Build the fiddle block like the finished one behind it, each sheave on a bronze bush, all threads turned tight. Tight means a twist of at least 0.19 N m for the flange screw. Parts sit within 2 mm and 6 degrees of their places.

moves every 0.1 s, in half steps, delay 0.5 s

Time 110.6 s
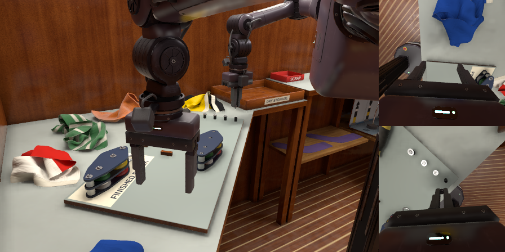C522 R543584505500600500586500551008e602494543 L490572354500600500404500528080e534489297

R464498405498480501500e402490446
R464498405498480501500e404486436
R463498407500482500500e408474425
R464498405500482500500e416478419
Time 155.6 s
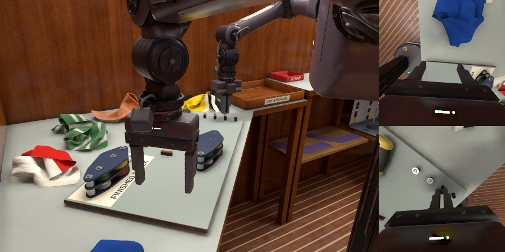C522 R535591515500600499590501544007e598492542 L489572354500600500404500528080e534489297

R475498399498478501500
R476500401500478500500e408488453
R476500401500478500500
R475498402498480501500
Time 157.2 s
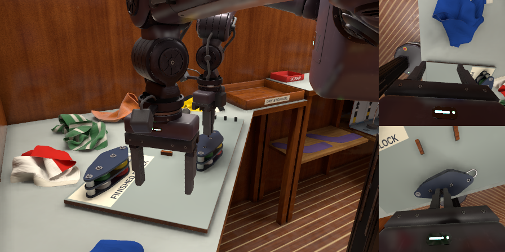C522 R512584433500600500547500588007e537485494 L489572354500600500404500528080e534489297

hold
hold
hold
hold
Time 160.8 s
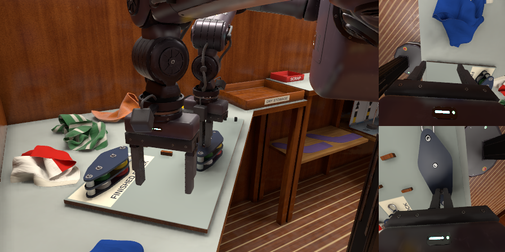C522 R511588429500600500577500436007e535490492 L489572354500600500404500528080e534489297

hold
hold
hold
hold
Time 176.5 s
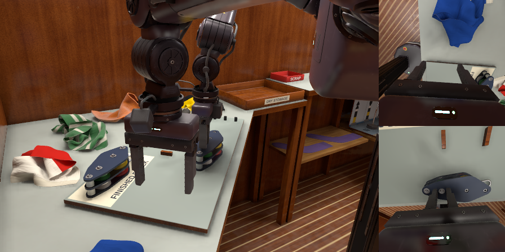C522 R510589429500600500504500600022e538468478 L489572354500600500404500528080e534489297

R503498500500386500500e499502496
R503498500500388500500e499500496
R501498502500386500500e497502497
R501500502500384500500e497506503
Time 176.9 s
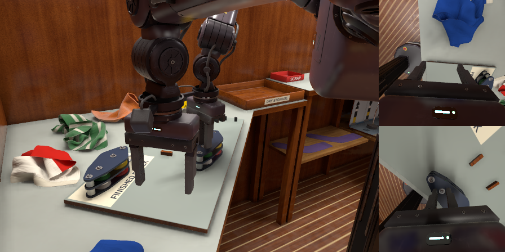C522 R510589429500600500419500558022e539467477 L489572354500600500404500528080e534489297

R504500502500386500500e499500493
R504498502500386500500
R503498500500394500478
R503498500500434500500
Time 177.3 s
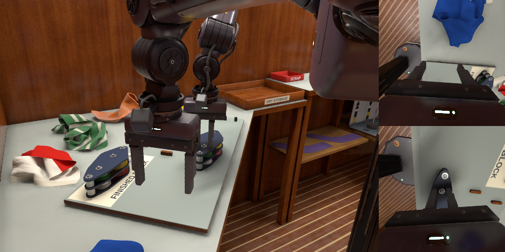C522 R511588429500600500401500486022e539466477 L489572354500600500404500528080e534489297

hold
hold
hold
hold
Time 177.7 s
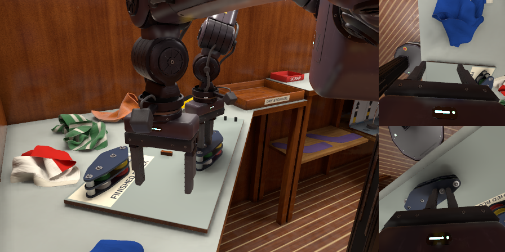C522 R511589429500600500447500415022e540463473 L489572354500600500404500528080e534489297

hold
hold
R501500502500548503500
R501500502500598503500
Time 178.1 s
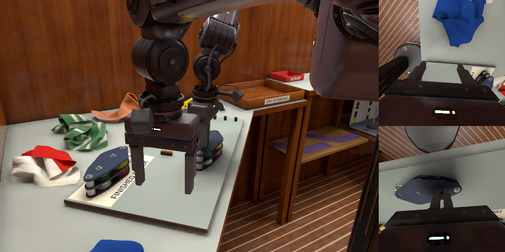C522 R511588429500600500464500407007e540463472 L489572354500600500404500528080e533489297

R503500503500614500500
R503500503499614498500
R503500503500614500500
R503500503500614500500
R503500500498614501500
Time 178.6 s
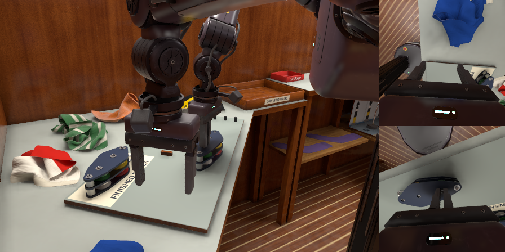C522 R511588429499600500425500434007e539465476 L489572354500600500404500528080e534489297

R503500500500614500500e494534521
R504500502500614500500
R506500501500614500500
R506500501500614500500
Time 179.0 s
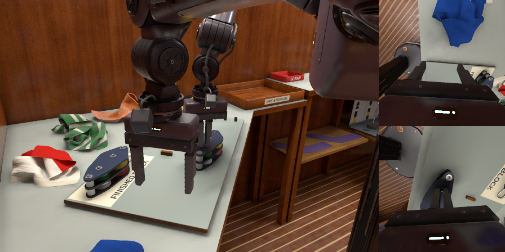C522 R510589429500600500400500504007e537473483 L489572354500600500404500528080e534489297

R504500499500614500500e496532511
R503500500500614500500
R503500500498614501500
R503500500498614501500
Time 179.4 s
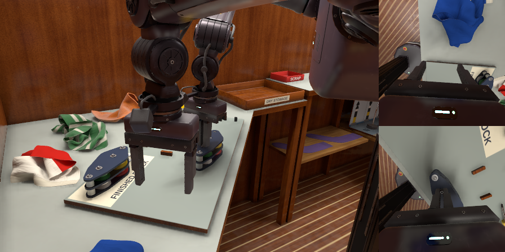C522 R510589429500600500448500586007e536481488 L489572354500600500404500528080e534489297

R504500499499614498500e498516501
R503500497499614498500e498504494
R503500497500614500500e498504494
R503500497498614501500e499504496
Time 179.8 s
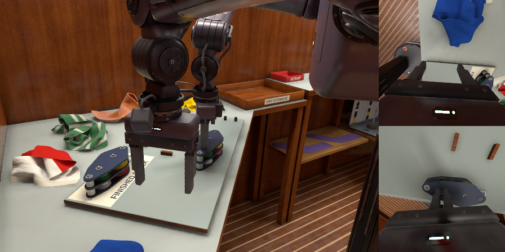C522 R510589430499600500522500598007e535488492 L489572354500600500404500528080e534489297

R502500499498614501500e500496500
R502500499497614500500e500502500
R502500499498614501500e499500496
R502500499500616500500e499506498
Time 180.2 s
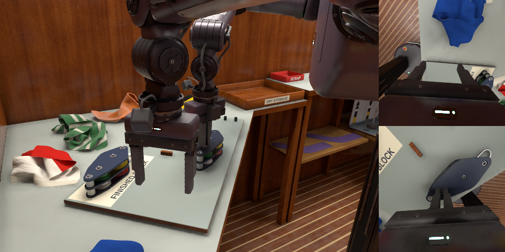C522 R511589430500600500589500545007e535491493 L489572354500600500404500528080e534489297

R502500499500616500500e499502498
R502500499498614501500e500506503
R502500499498606501515
R500500500498566501500
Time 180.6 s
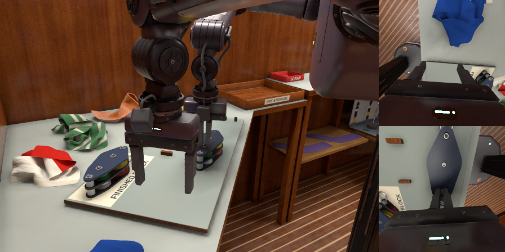C522 R511589430500600500587500451007e536490493 L489572354500600500404500528080e534489297

R500500500498522501500
hold
hold
hold
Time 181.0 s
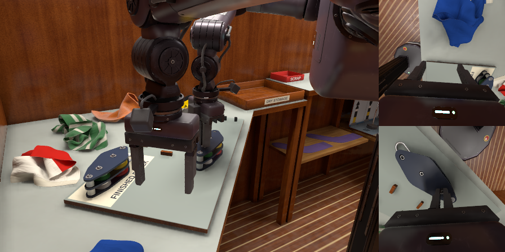C522 R511589430500600500530500405007e535493493 L489572354500600500404500528080e534489297

hold
hold
R503500500500452500500e498484491
R503500500500402500500
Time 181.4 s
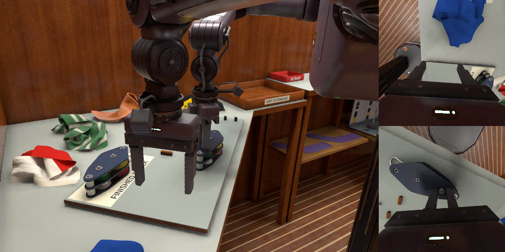C522 R510589429500600500521500402022e536494494 L489572354500600500404500528080e534489297

R503498500500386500500
R503498500500386500500e499466483
R501498502501386502500
R503498503501386502500
R504498502500386500500e502466480
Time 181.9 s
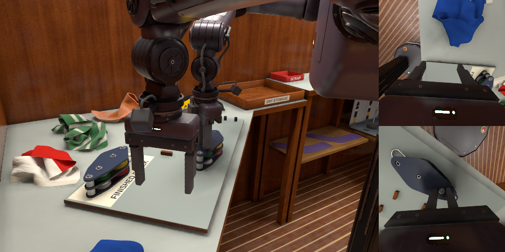C522 R511589429500600500555500416022e535491493 L489572354500600500404500528080e534489297

R503500500500386500500
R503498500500384500500
R503498503500386500500e504466476
R501498502500386500500
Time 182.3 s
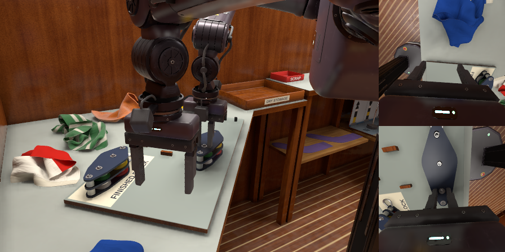C522 R511589429500600500599500488022e536483489 L489572354500600500404500528080e534489297

R503498500500386500500
R503500500500386500500e507466471
R503500503500386500500
R503498503500386500500e505480481
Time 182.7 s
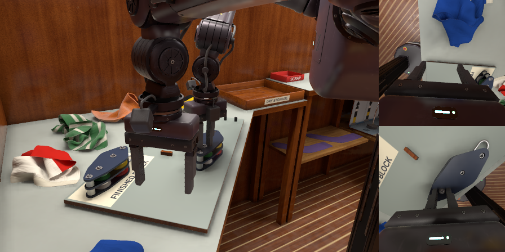C522 R511589429500600500573500569022e536475485 L489572354500600500404500528080e534489297

R503498500500386500500e500496497
R501498502498386501500e500500497
R501498502499386498500e500502500
R503498500500386500500e498504501
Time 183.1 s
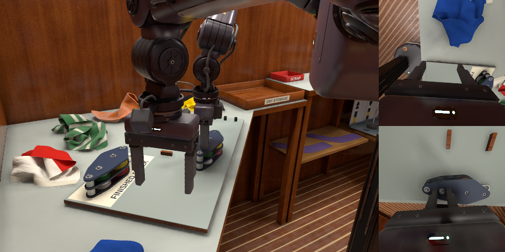C522 R511589429500600501493499600022e538468478 L489572354500600500404500528080e534489297

R503500500500386500500e499502498
R503500500500386500500e501498494
R501498502500386500500e499502498
R503498503500384500500e499502498
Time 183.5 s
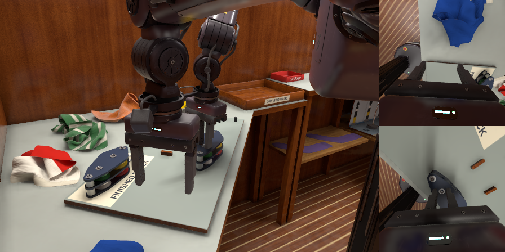C522 R511589429500600500413500550022e538467478 L489572354500600500404500528080e534489297

R503498503500384500500e501496494
R504500502500386500500
R503500500500394500478
R503498500500434500500
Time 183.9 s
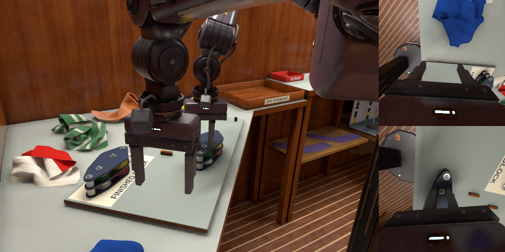C522 R511589429500600500403500476022e538467477 L489572354500600500404500528080e534489297

hold
hold
R503500503500500500500
hold
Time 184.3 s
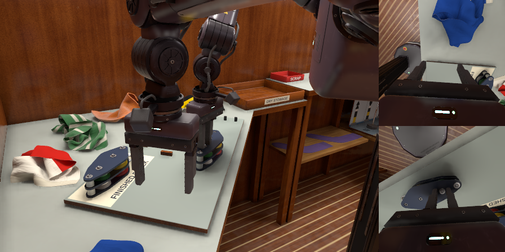C522 R511589430500600500455500411022e540464474 L489572354500600500404500528080e534489297

hold
hold
R503500503500550500500
R503500503500598500500
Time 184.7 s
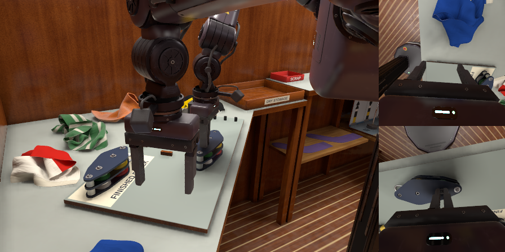C522 R511589429500600500464500407008e540463473 L489572354500600500404500528080e534489297

R501500502500612500500
R503500500498614501500
R504500502498616501500
R504498502500614500500
R503498500500614500500
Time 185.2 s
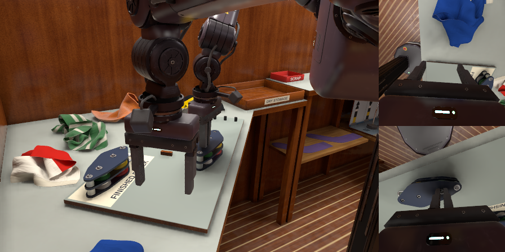C522 R511589429500600500433500426008e539466476 L489572354500600500404500528080e534489297

R503498500500614500500e494534521
R503498500500614500500
R503498500500614500500
R503498500498616501500e497536518
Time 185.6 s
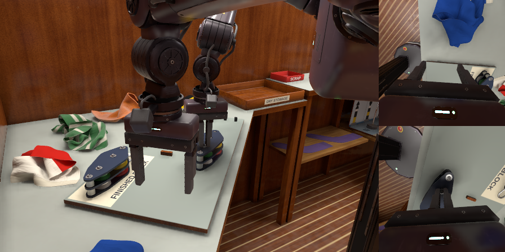C522 R511589430500600500401500515008e537474484 L489572354500600500404500528080e534489297

R503498500498616501500
R503498500500614500500
R503498500499614498500e499530511
R503498500498614501500
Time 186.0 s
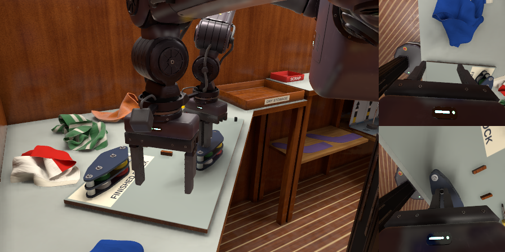C522 R511589430500600501439500579008e536481488 L489572354500600500404500528080e534489297

R503498500498614501500e500516503
R502498499500614500500e499504498
R502498499500614500500e498502494
R502498499498614501500e500502500
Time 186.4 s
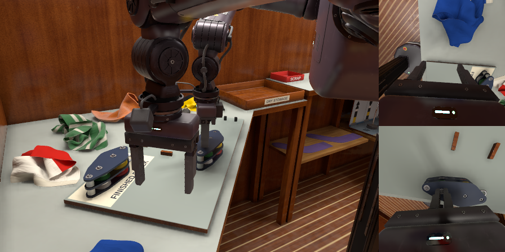C522 R511589430500600500522500597008e536489492 L489572354500600500404500528080e534489297

R503498500498614501500e500496500
R503498500498616501500e500502500
R503498500500614500500e499502498
R503498500499614498500e500506503
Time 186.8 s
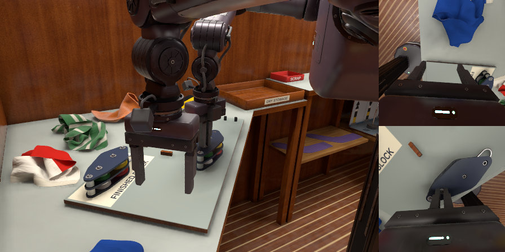C522 R511589430500600500589500545008e535491493 L489572354500600500404500528080e534489297

R503498500498614501500e500498500
R501498502498616501500e500506500
R501498502500608500514
R501498502500566500500
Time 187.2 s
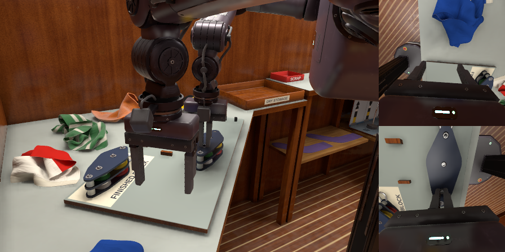C522 R511589430500600500592500460008e535491493 L489572354500600500404500528080e534489297

hold
hold
R503498500500500500500
R503498500
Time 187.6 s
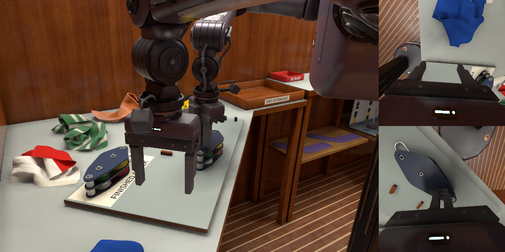C522 R511589430500600500530500405008e535493493 L489572354500600500404500528080e534489297

hold
hold
R503498500498452501500e500482497
R503498500500402500500
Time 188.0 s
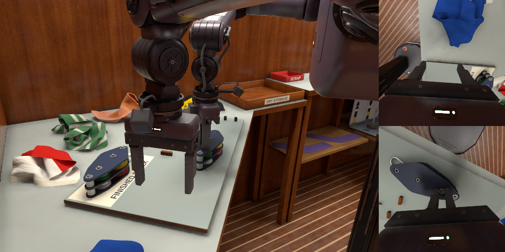C522 R511589430500600500521500402022e536494494 L489572354500600500404500528080e534489297

R503498503500386500500
R501500502500386500500e500468487
R501500502500386500500
R503498500500386500500e500466482
R503498500500386500500
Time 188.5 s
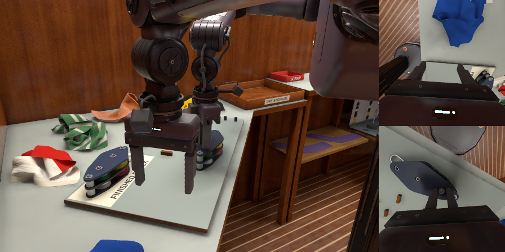C522 R511589429499600500545500411022e535490493 L489572354500600500404500528080e534489297

R504498502500386500500e502466477
R504498502500386500500
R501498502500386500500
R501500502500384500500e504466473
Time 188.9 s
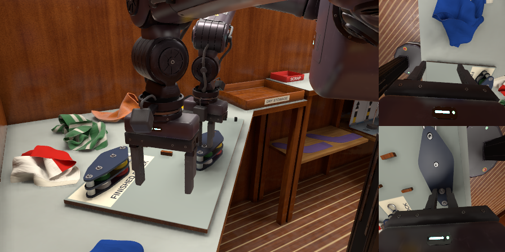C522 R511589429500600500597500477022e536483490 L489572354500600500404500528080e534489297

R501498502498386501500
R503498500498386501500
R504498502500386500500e508466465
R503498503500384500500e505478475
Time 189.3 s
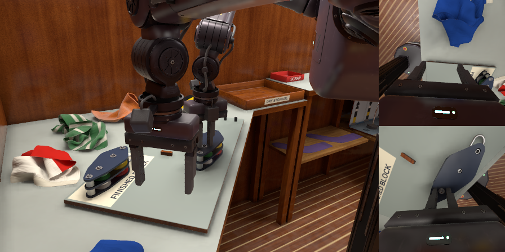C522 R511589429500600500580500560022e536476485 L489572354500600500404500528080e534489297

R503498500500386500500e501494489
R503500500500386500500e499500496
R501500502498386501500e499502498
R501498502498386501500e498506504
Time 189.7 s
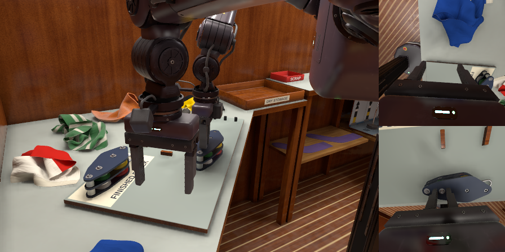C522 R511589429500600500504500600022e538468479 L489572354500600500404500528080e534489297

R501498502500386500500e499502498
R503498500500386500500e499500496
R503498500500384500500e499504498
R503500500500386500500e499504498
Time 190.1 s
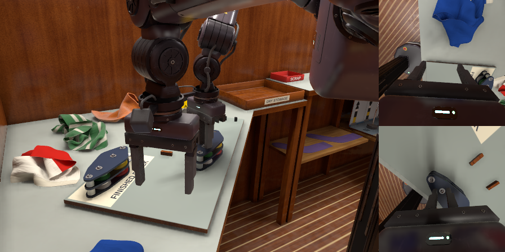C522 R511589429500600500426500567022e538467477 L489572354500600500404500528080e534489297

R503500503500386500500e499498493
R503498503500386500500
R503498500500394500478
R503498500500434500500
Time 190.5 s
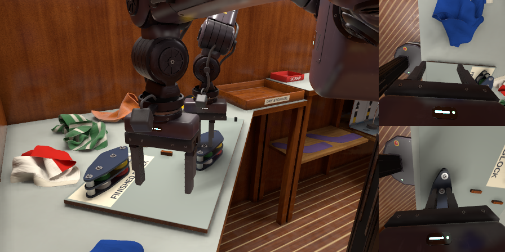C522 R511589429500600500401500486022e539467478 L489572354500600500404500528080e534489297

R503498500500476500500
hold
hold
hold
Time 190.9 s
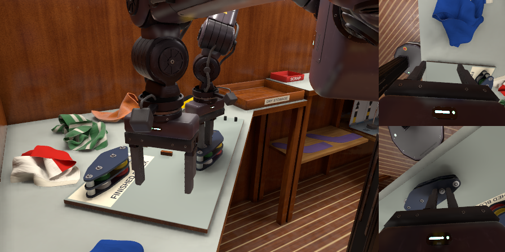C522 R511589430500600500447500415022e540464474 L489572354500600500404500528080e534489297

hold
hold
R501500502498550501500
R501500502498598501500
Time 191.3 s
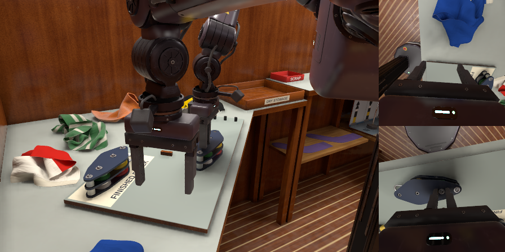C522 R511589429500600500465500406008e540463473 L489572354500600500404500528080e534489297

R501500502500612500500
R501500502500614500500
R503500503500616500500
R504500502500614500500
R504500502500614500500
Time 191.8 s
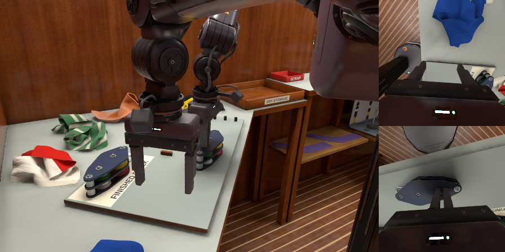C522 R511589429500600500441500419007e539466476 L489572354500600500404500528080e534489297

R504500502500614500500
R504500502500614500500e495532517
R503500500500614500500
R503500500500614500500
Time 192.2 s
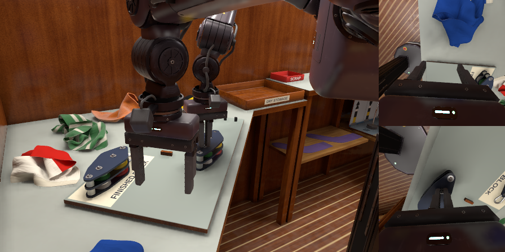C522 R511589429500600500400500493007e537474484 L489572354500600500404500528080e534489297

R503500500500614500500
R503500500500616500500
R504500499498614501500e499530511
R504500499498614501500
